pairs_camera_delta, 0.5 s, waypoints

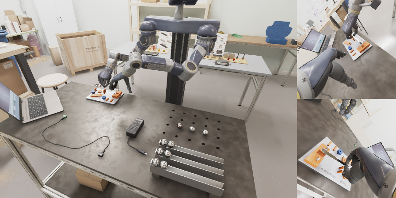R -314 -86 1159, -24 85 48, -29 41 -87, 0, tips 18 36 106, 20 53 108, 6 44 68, -10 42 60, -21 40 54. L -162 -60 981, 0 83 56, 90 25 -37, 96, tips 15 12 123, 21 -106 124, 4 -106 125, -13 -107 122, -28 -104 102. Base. Camera 645, 1 -83 -56

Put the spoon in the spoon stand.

R: position x=+1 y=+2 z=+0 rotation rx=+1.1 ry=+0.7 rz=-0.2 grip=+1 thumb thumb_x=+0 thumb_y=+5 thumb_z=-2 index index_x=+0 index_y=-3 index_z=-2 middle middle_x=+0 middle_y=+0 middle_z=+0 ring ring_x=+0 ring_y=-1 ring_z=+1 little little_x=+0 little_y=+0 little_z=+0 | L: position x=+2 y=+0 z=+0 | base forward=+0 left=+0 turn_left=+0.0
